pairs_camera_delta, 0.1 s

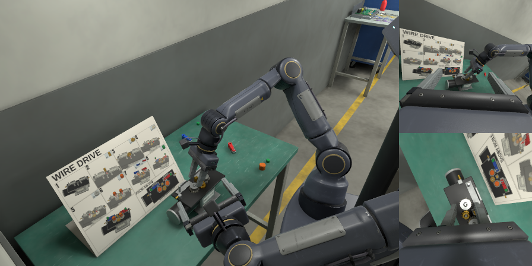R -14 161 999, -27 87 42, -51 -49 70, 42. L 10 150 680, -33 -36 87, 88 -45 14, 110. Base. Camera 1664, -2 -81 -59

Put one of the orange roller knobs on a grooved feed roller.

R: position x=+29 y=-17 z=+9 rotation rx=+0.7 ry=-3.6 rz=-4.4 | L: position x=+0 y=+0 z=+0 rotation rx=+0.0 ry=+0.0 rz=+0.1 | base forward=+0 left=+0 turn_left=+0.0
